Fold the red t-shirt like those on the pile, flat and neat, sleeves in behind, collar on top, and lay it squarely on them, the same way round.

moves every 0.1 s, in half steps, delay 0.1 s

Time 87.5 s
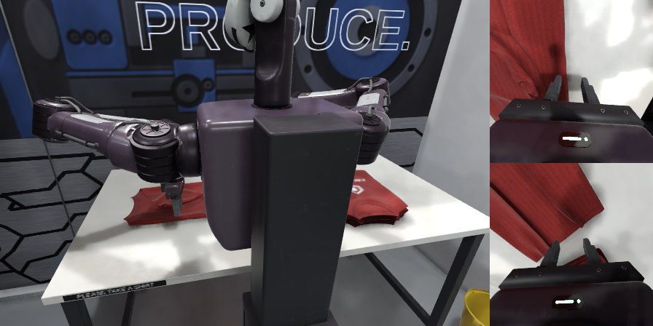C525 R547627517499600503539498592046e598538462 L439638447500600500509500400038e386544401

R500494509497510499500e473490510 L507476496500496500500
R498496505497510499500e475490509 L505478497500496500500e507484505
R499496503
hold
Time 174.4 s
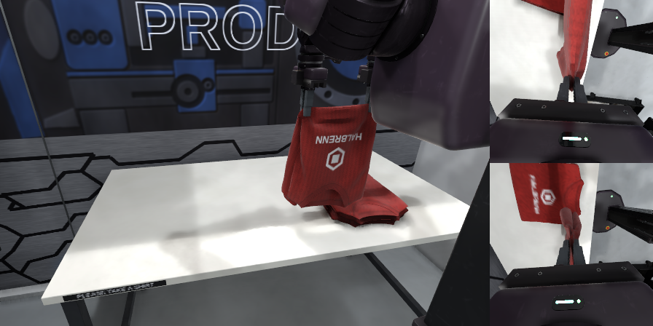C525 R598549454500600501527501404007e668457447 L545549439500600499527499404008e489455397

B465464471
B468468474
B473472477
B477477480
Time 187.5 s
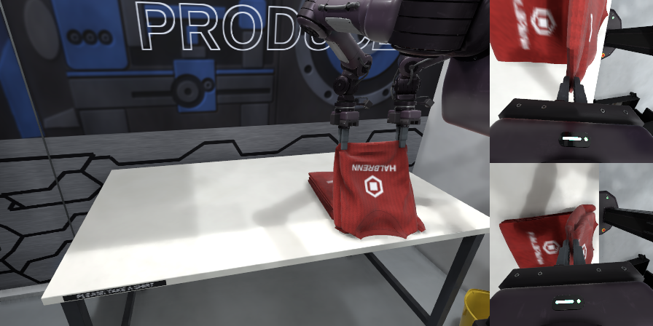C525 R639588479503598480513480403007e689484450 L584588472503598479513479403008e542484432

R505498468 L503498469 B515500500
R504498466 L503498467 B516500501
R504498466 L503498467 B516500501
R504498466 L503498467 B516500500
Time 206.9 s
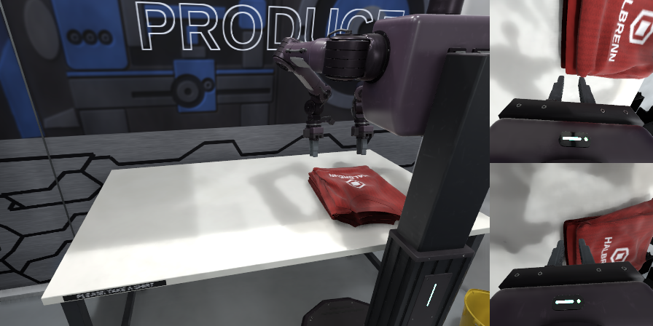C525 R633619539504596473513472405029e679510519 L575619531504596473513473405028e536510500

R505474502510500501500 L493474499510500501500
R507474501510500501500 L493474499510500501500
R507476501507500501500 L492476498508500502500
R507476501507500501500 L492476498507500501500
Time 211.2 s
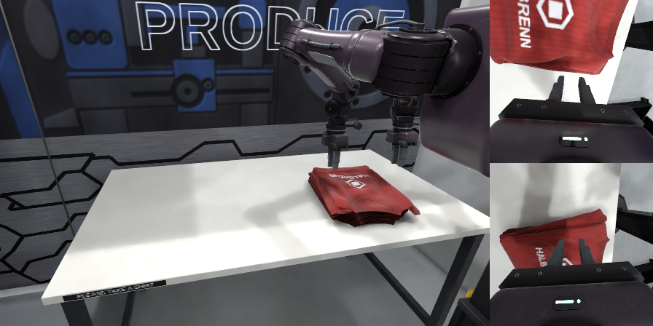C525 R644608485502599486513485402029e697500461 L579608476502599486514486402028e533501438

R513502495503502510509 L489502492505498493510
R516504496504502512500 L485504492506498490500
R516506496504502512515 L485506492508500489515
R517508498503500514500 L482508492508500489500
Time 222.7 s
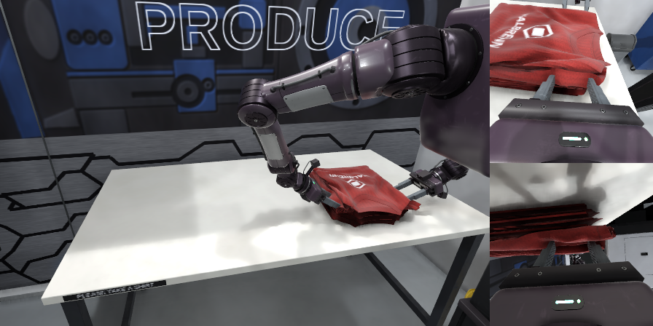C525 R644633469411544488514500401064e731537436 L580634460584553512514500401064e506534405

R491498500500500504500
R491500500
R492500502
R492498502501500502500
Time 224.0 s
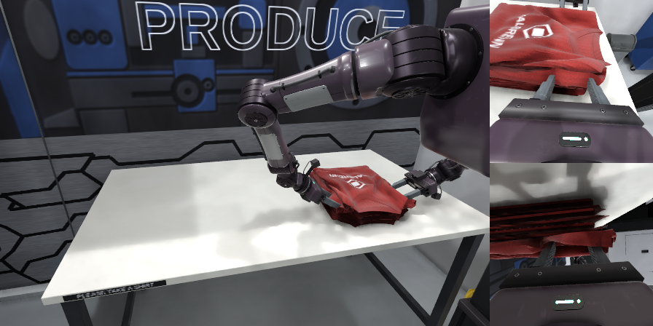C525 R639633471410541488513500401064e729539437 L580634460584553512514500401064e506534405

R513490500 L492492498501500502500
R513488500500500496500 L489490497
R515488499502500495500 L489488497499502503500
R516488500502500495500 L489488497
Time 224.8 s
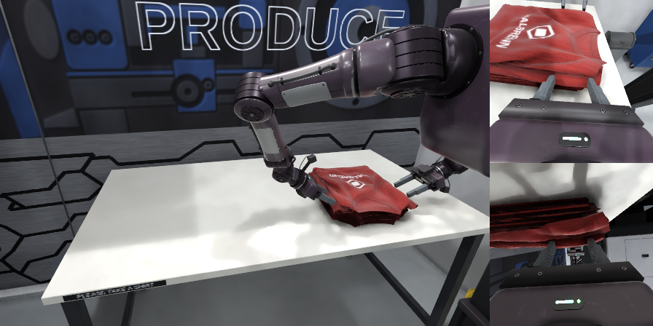C525 R646628471413548489513500401064e734533435 L575630460583555511514500401064e503530403

R520490498500500491500 L488488495499500503500
R521488500501500490500 L486488496498500505500
R520488498502500492500 L487488498
R520490498501500493500 L489490497500502504500
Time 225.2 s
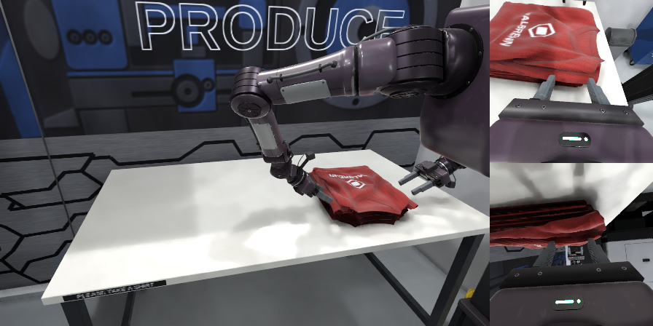C525 R650626472416554489513500401064e737529434 L572628459581558511513500401064e502527401

R520490498500500491500 L487490498501502506500
R520490498501500490500 L487490498498500505500
R517490498502498492500 L489492497498500505500
R518490499501500493500 L491492496498500505500
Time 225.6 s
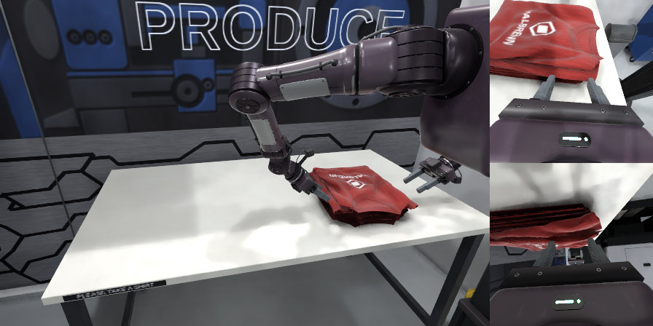C525 R654624472420559490513500401064e739525432 L569626459578561510513500401064e501525400

R515490499501500493500 L491492496500500504500
R515492499501500493500e503484501 L491494496501500506500
R513492500501500493500 L494494497499500507500
R511492499501500493500 L494494497
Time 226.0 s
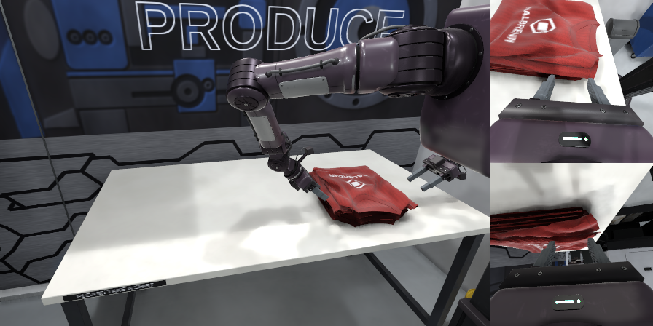C525 R658623472423564490513500401064e741522431 L567625459576565510513500401064e500523399

R510494497501500493500 L495496498499500503500
R511494499502500495500 L496496497500500504500
hold
hold
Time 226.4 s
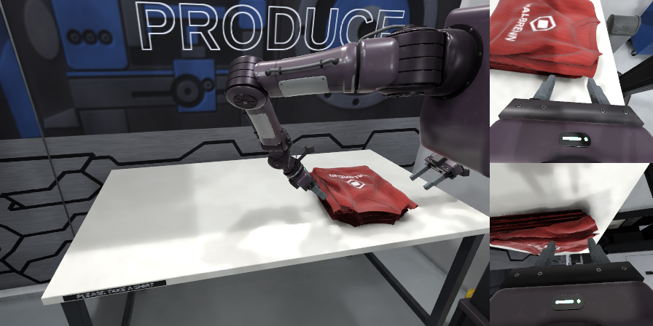C525 R660621472426567491513500401064e742520430 L566624458574567510513500401064e499521398

L499500498
hold
L499498498500498500500
R501498497496502500500 L501496497495496498500
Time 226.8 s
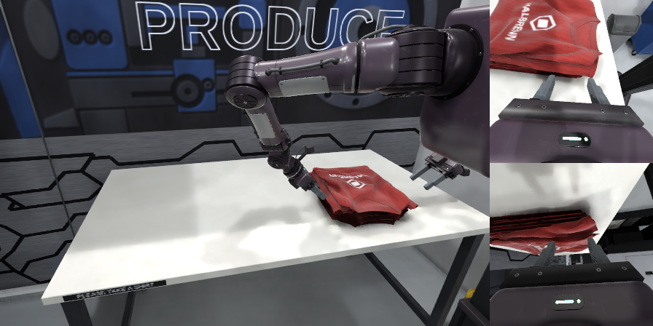C525 R660621472426567490513500401064e742520430 L566624458574567510513500401064e499521398

R503498496491506500500 L498496496491494496500
R503498496488508499500 L498496496489492497500
R503500496487510500497 L497496495487490498497
R503500496485510501500 L496496497486490496500
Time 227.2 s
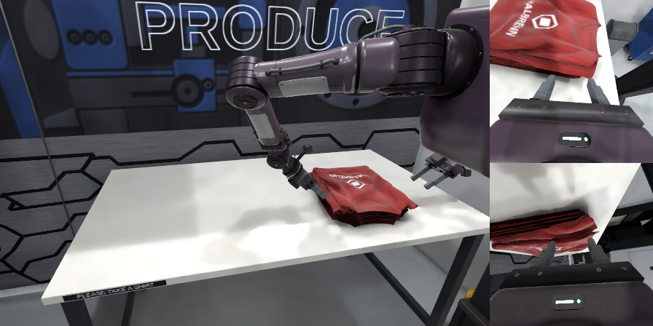C525 R660621472426566489508493401064e742520430 L566624458574566509518493402064e499522398

R504498495484512500500 L496496497484488495500
R503498496482512501500 L498496496484488495500
R503498496482512501500 L497496495484488495500
R503498494481512499500 L497496495481486494500
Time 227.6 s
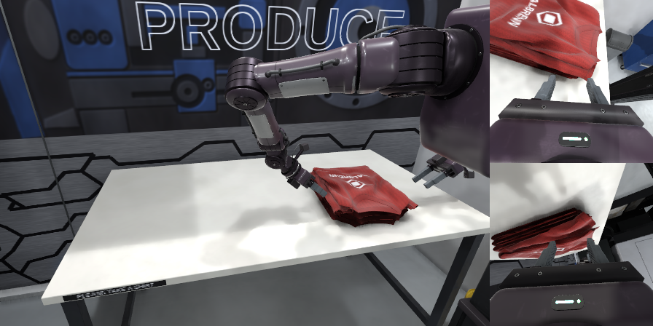C525 R661621471424564487499480402061e742521430 L565623458576565508526480406061e499522397

R503498494479514500496 L498494496481486494496
R503498496480514502500 L497494495481486494500
R503498496479514500500 L497496495480486493500e503500505
R503498494478516501500 L500496496478486494500
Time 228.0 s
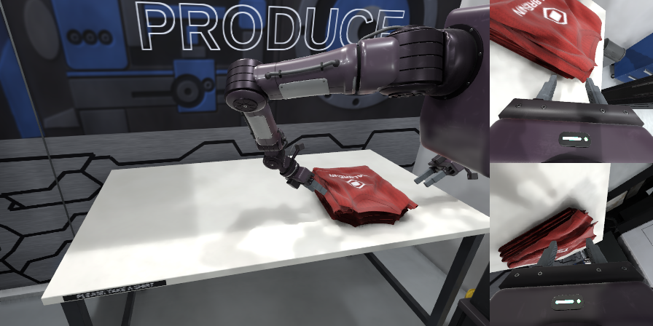C525 R662621471423562486489465407057e742522430 L564622457578562507535465413057e499523396

R502498495478516501500 L500496496478484494500
R503498494478516501500 L499496494478484494500
R503498494478516501497 L499496494478484494497
R502498495478516501500 L500496496478484494500
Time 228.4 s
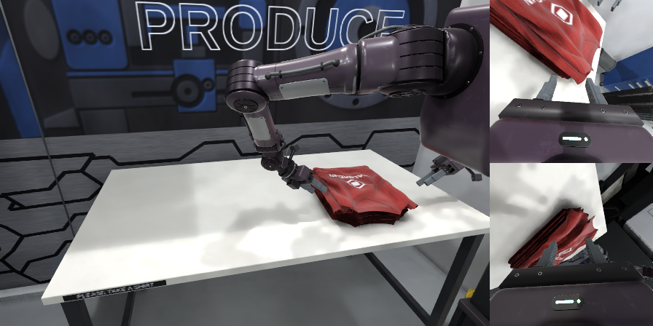C525 R662621470421559485478449416057e742523429 L564622457580559506543449425057e499523396

R502498495475516500496 L499496494477484494496
R502496495475516500500 L499496494477482494500
R502496495476516502500 L500496496477482492500
R501498493476516502500 L502496495477484492500
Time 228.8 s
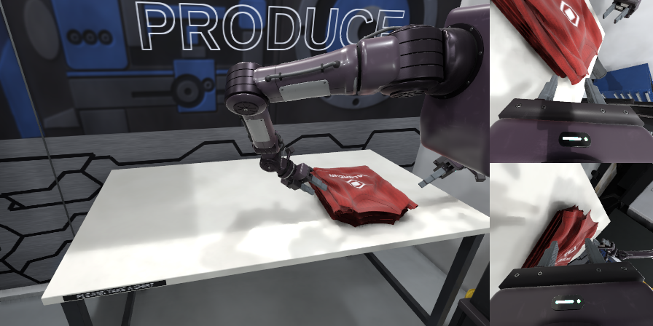C525 R663621469419556484469435431053e742524428 L564621456582556506549435442053e499524395

R502498495477516499500 L501498493477484492500
R502498495477518499500 L501498493477482494500
R501498493476518502500 L502496495477482494497
R501498493476516502497 L502496495478484494500
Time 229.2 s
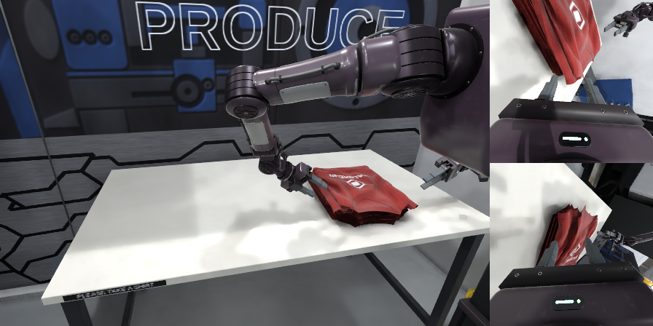C525 R663620468417553484461424449053e743526427 L564621455584553507552423462053e499526393

R502498495478516501497 L502498495477484492500
R502498495478516501497 L502498495477484492500
R502498495478516501500e500500500 L502498495478484494500
R502498495478514501500 L502498492479484495500
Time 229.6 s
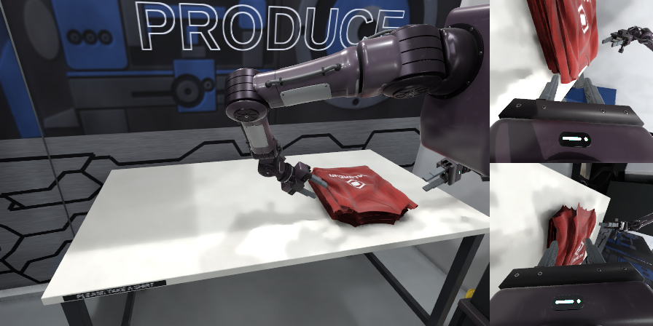C525 R663620467414550486456416469050e743527425 L564620454586550509551416482050e498527391

R500498496479514500500 L502498492481486494500
R499500494479514500500 L502498495481486494500
R499498494480514502500 L500498496483486493500
R499500494486510503500 L504500495487490493500
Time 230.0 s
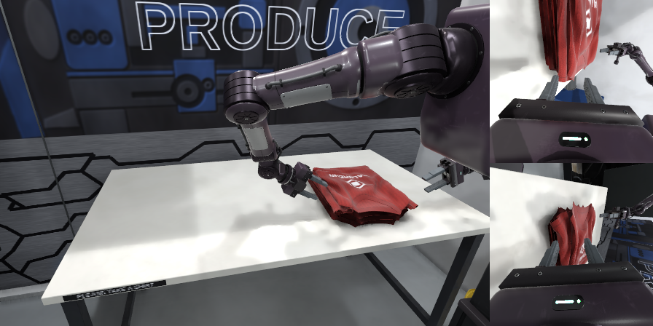C525 R663620466413547487454412488050e744527424 L565620453587548511548412501050e498528389

R496502493494504506500 L509502495493496492500
R489508492498502508500 L515508494500500491500
R484512491498500508500 L518512495502500492500
R481514490499500507500 L519514494501500493500
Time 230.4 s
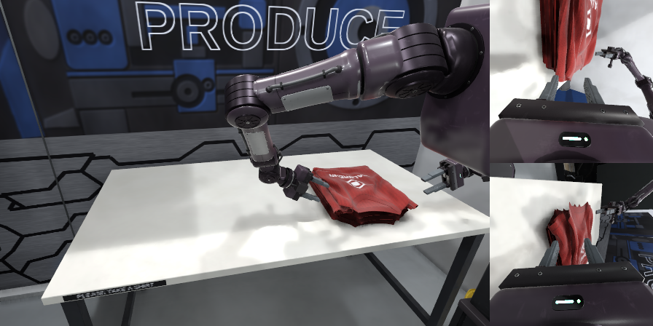C525 R661622465410543487458410494050e744529423 L567622452590543512542410506050e499530389

R482514492501500506500 L519514497501500493500
R483514489499500507500 L519514497502500495500
R486510491 L516512496502500495500
R493506495499500503500 L509506495
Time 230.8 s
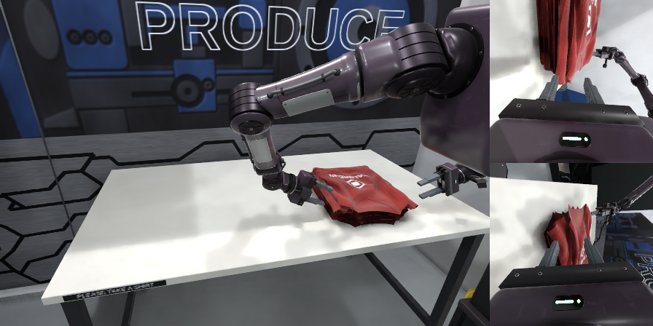C525 R657625463408538487462407495050e741533425 L571625452592538512538408505050e500534391

hold
hold
hold
hold
R497494499 L504496498e499496507
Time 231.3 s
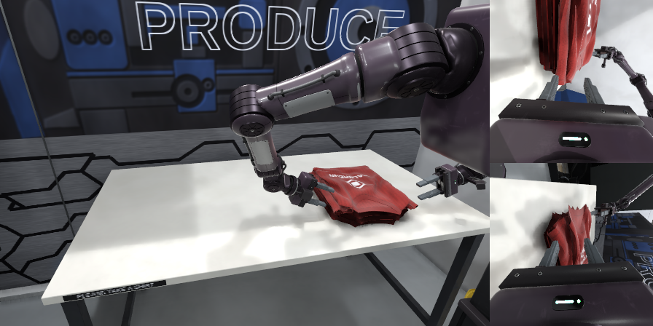C525 R657625463408537487463407495050e741535425 L572625452592537512537407505050e501535391

R495490498 L506492499
R492488498 L508490502
R492488498502500499500 L507492501
R489488497 L509492500
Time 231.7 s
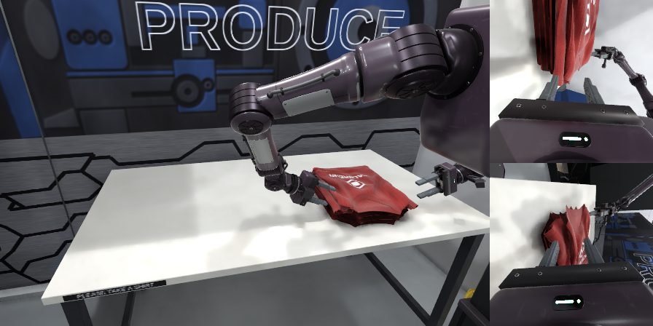C525 R655624463408537487463407495050e741534424 L573624452592537512537407505050e501534391

R487488498 L510490501
R486490499500502500500 L513492502
R483492498 L513494502
R482496496 L513496500
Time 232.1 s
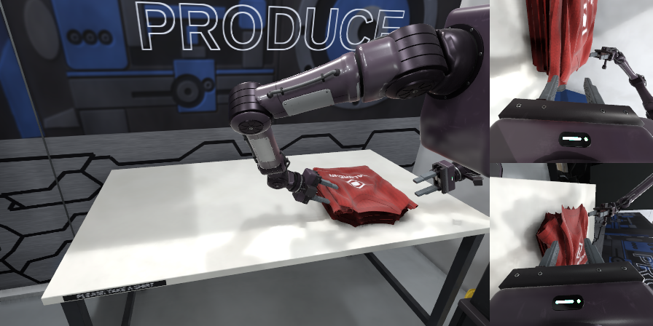C525 R652622463408538488463407495050e742533424 L575623453592537512537407505050e500534391

R478498496 L514498501
R478500496 L517500502
R478500496 L517500502
R482500496 L516502500
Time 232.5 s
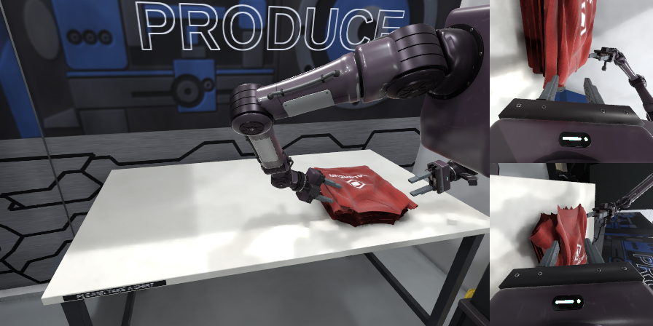C525 R648621463408538488463407495050e741534425 L578623453592537512537407505050e501535392

R488502495 L513502500
R494506497 L511504499
R496510497 L508506498
R497514499 L504510500
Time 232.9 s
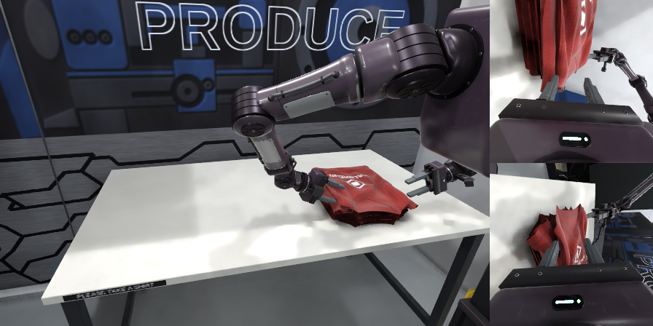C525 R645623462408538488463407495050e740536426 L581624454592537512537407505050e502536393

R497516499 L504510500
R499516498 L504510498
R500514496 L501508497501498502500
L501504497
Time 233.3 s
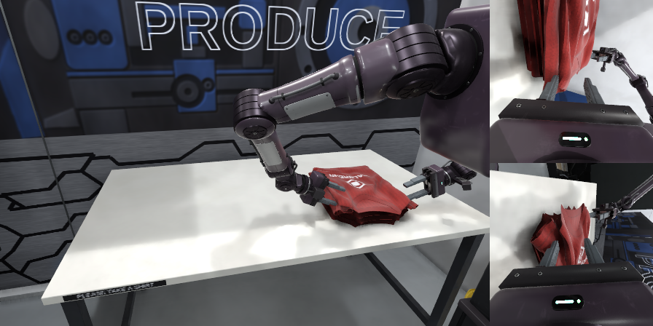C525 R645626462408538488463407495050e738538426 L582626454592537513537407505050e503538394

hold
R500500500
R500500500
Re496496509
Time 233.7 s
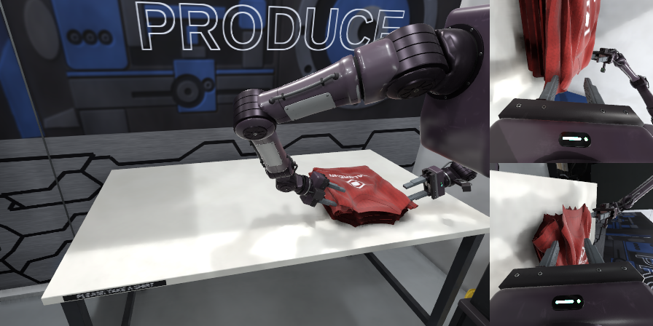C525 R645627462408538488463407495050e738539427 L582626454592538513537407505050e503538394

hold
R499500498 L502500499
R496500497 L504500498
R495500498 L505500497
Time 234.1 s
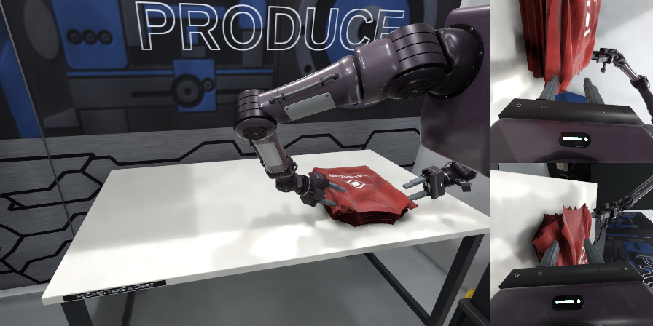C525 R644627462408538488463407495050e738538427 L582627454592538513537407505050e503538394

R495502498 L506502499
R495502498 L506502499500502500500
R494502497 L506502499
R492502498 L506502499
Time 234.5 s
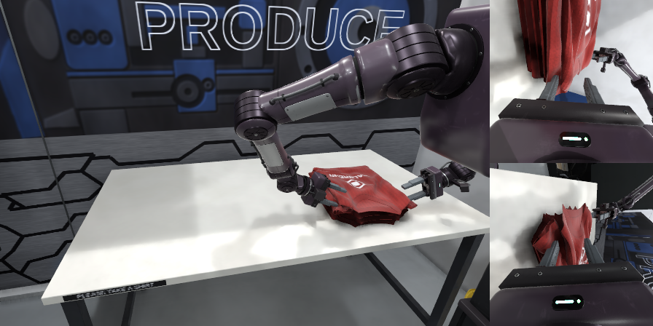C525 R643627462408538488463407495050e737539428 L583627454592538513537407505050e503539395

R492500498 L506502499
R492500498 L508502498
R491500496 L509502500
R491500496 L509500500
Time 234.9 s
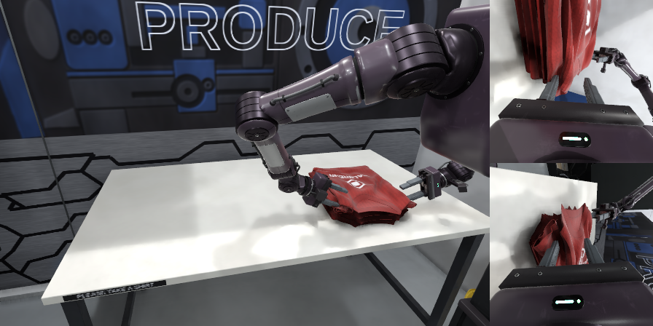C525 R641628462408538488463407495049e736539428 L585627454592538512537407505049e504539395

R489500497 L509500500
R490500499 L511500499
R490500499 L511500499
R489500497 L511500499
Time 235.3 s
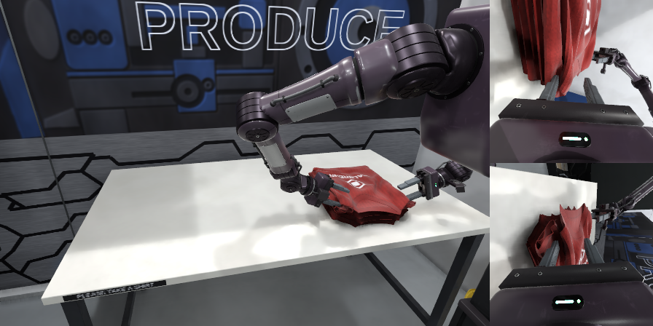C525 R639628462408538488463407495049e736540429 L586627454592538512538407505050e504540396

R489500497 L511500499
R489500497 L511500499
R490498499 L509500500
R490498499 L510500501
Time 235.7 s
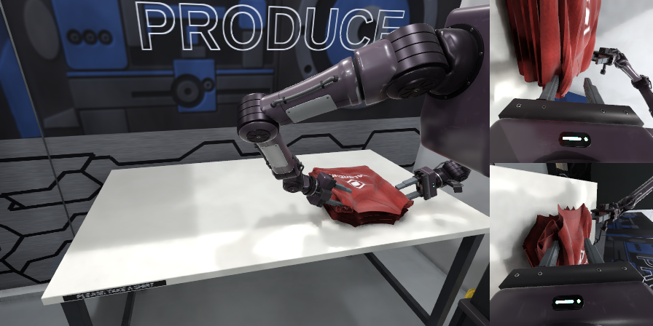C525 R637628462408538488463407495049e735541429 L588627455592538512537407505050e505540396

R490500499 L510500501
R491500496 L509500500
R492500498 L509500500
R490500499 L509500500
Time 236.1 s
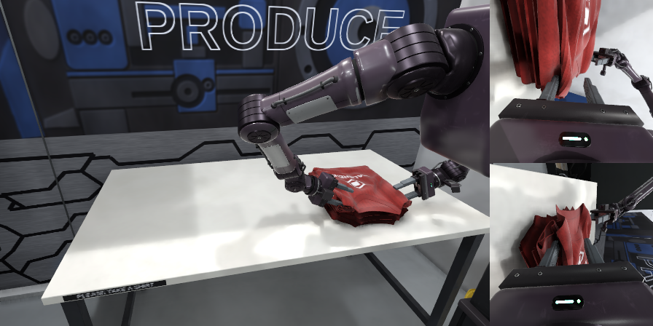C525 R635628462408538488463407495049e734541429 L590628455592538512538407505050e505541397

R490500499 L509500500
R492500498 L509500500
R492500498 L509500500
R494500497 L508500498
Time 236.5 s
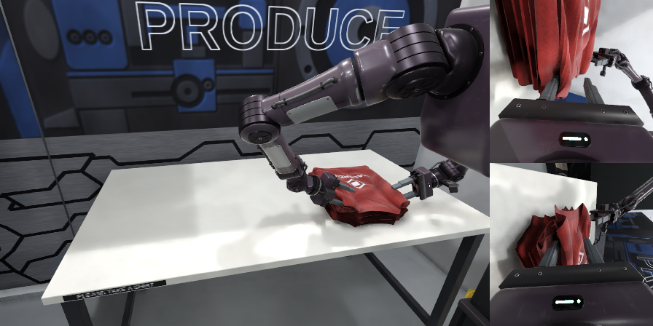C525 R634628462408538488463407495049e734542430 L592628455592538512538407505050e506542397

R494500497 L506500499
hold
hold
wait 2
R501496497501498502500 L501496497501500497500
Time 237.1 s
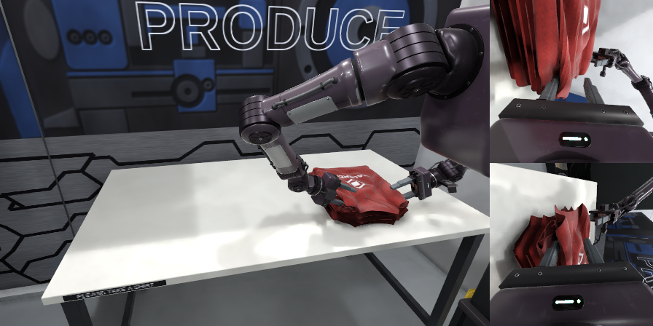C525 R633628462408538488463407495049e733542430 L592628455592538512538407505050e506542397

R501490497 L501492497
R501488497499500503500 L499490498
R503488496 L499488498501500497500
R505488497499500503500 L497488499
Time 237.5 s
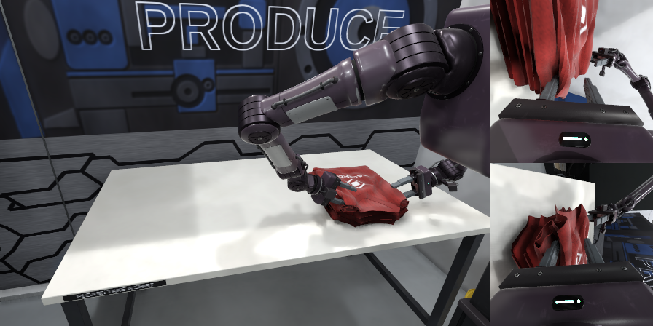C525 R633626462408536487464407495050e734542430 L592626455592537513536407505050e505542397

R506488499 L496490497501500497500
R509490500 L494490497e498492505
R512492501501500502500 L489492497499500498500
R516492500 L486492499
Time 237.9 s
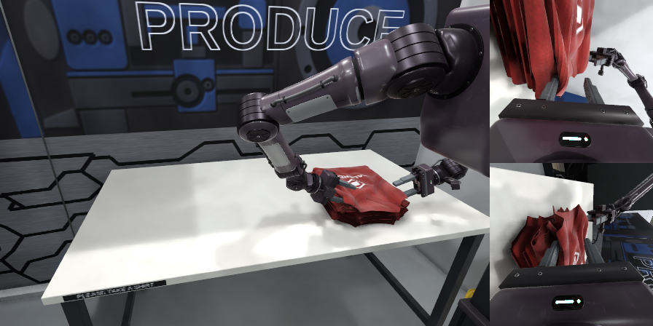C525 R634624462407535487465407495050e735540429 L591624455593535513535406505050e505540396

R521492500499500503500 L484494495
R521490500 L484492495501500497500
R521492500 L481492494
R522492502 L479494495
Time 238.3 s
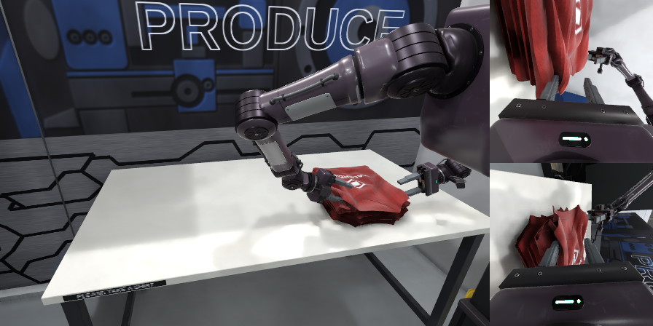C525 R639622462407534487466406495050e737539428 L587623455593534513533406505050e504539395

R523494501 L479492495
R523494501 L479494495
R525494500 L479494495
R525494500 L479494495
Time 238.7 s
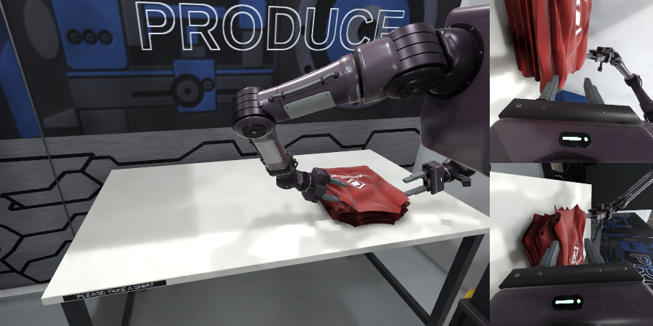C525 R644621463407534487466406495050e739537426 L583622454593534513533406505050e502537393

R523494501 L479494495
R522494502 L482494496
R521494500 L484494495501500502500
R518494499501500497500 L484494495
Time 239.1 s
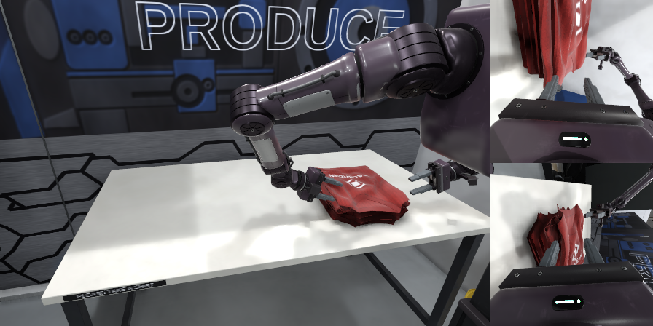C525 R649620463407534487466406495050e741535425 L578620454593534513533406505050e501535392

R518494499 L484494495499500503500
R518494499501500497500 L486494496500500504500
R516494500500500496500 L486494496500500504500
R515496499 L486494496
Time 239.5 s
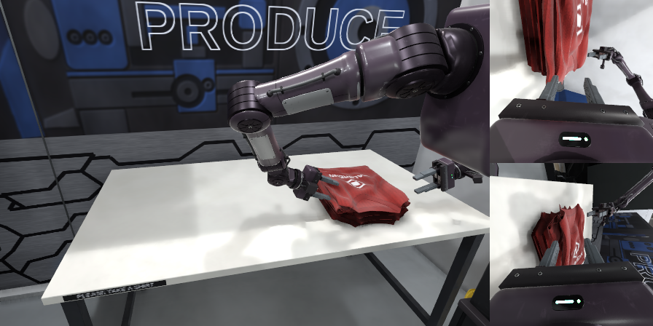C525 R653619464408536487464407495050e742533424 L575619453592536513536407505050e500533390

R514496497501498497500 L489494497499500503500
R513494500 L489494497
R512494501501500497500 L491494496499500503500
R511496499 L494496497
